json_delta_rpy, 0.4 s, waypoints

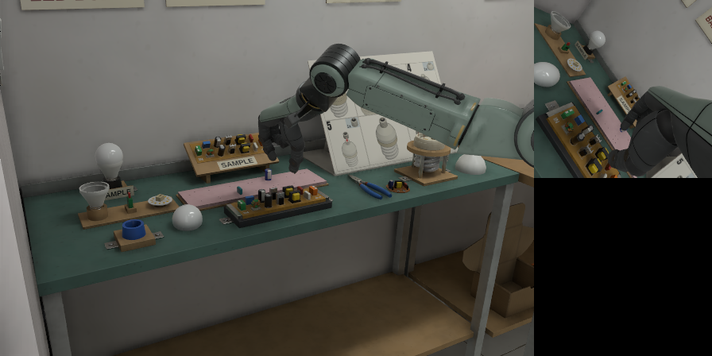R 449 -291 114, -7 -27 -96, 68 -72 15, 25, tips 19 26 149, 20 87 150, 8 53 89, -13 49 80. Base. Camera 482 715 472, 0 -93 -37, -100 0 1

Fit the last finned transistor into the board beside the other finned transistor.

{"arm": {"position": {"x": -3.8, "y": -17.3, "z": 13.3}, "rotation": {"roll": -9.9, "pitch": 5.8, "yaw": 18.5}, "grip": 0.32, "thumb": {"thumb_x": 0.0, "thumb_y": -8.3, "thumb_z": 0.0}, "index": {"index_x": -0.5, "index_y": 8.0, "index_z": 0.0}, "middle": {"middle_x": 0.0, "middle_y": -0.1, "middle_z": 0.0}, "ring": {"ring_x": 0.0, "ring_y": 0.0, "ring_z": 0.1}}, "base": {"forward": 0.2, "left": 0.0, "turn_left": 0.0}}
